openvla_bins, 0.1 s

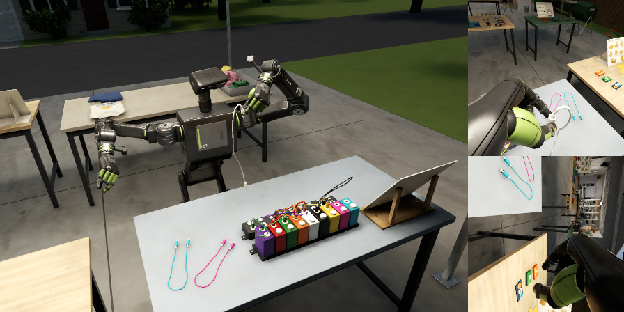R -529 128 1264, -40 91 -12, 79 27 -55, 13, tips 15 27 124, 15 66 125, 7 43 74, -10 40 66, -21 39 60. L 42 -177 1252, -62 74 27, -18 -47 86, 2, tips 15 -35 124, 16 -58 126, 7 -45 64, -10 -43 57, -22 -42 52. Base. Camera 935, -4 -87 -49

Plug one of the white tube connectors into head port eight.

128 128 128 128 128 128 34 128 128 128 128 128 128 128 128 128 128 128 128 128 128 128 128 128 128 128 128 128 0 128 128 128 128 128 128 128 128 128 128 128 128 128 128 128 128 128 128
